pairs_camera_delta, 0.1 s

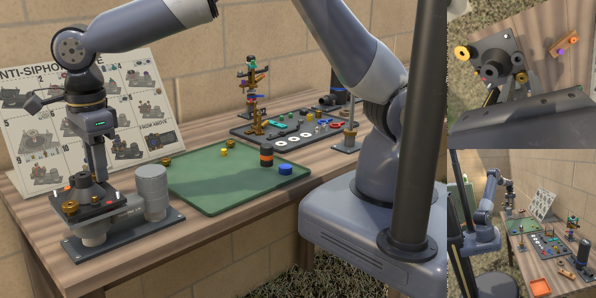R -229 40 790, 4 93 38, -57 -29 77, 30. Base. Camera 443, -4 -93 -37

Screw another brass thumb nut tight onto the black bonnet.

rotation rx=+0.0 ry=+0.0 rz=-0.1 grip=-16 | base forward=+0 left=+0 turn_left=+0.0
